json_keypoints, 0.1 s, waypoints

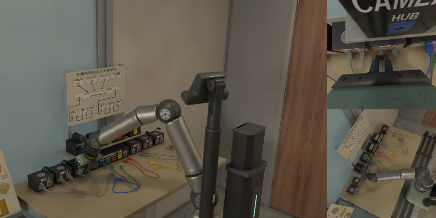R 605 187 37, 50 0 -87, 0 -100 -1, 14. Base. Camera -650 1101 806, 62 -73 -28, -76 -65 4
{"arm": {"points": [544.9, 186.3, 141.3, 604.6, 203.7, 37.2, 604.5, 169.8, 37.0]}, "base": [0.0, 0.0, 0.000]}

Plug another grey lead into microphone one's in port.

{"arm": {"points": [565.1, 186.1, 136.9, 628.6, 196.4, 35.1, 628.7, 176.4, 35.1]}}
